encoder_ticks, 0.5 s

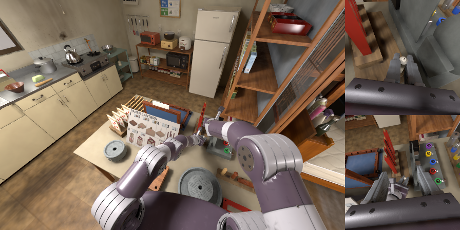R joints -16 -12 71 76 81 -20 118, 554 -131 1108, 76 -14 -64, -19 -98 -1, 62. L joints -25 81 34 25 138 20 31, 638 -131 820, 62 -53 -58, -65 -76 1, 15. Torso joints 793. Base. Camera 23 14 1671, 69 13 -71, 18 -98 0
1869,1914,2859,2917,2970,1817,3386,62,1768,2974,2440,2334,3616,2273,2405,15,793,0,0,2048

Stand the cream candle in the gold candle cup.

1869,1913,2860,2918,2970,1816,3386,62,1772,2626,2751,2458,3714,2347,2285,0,793,0,0,2048
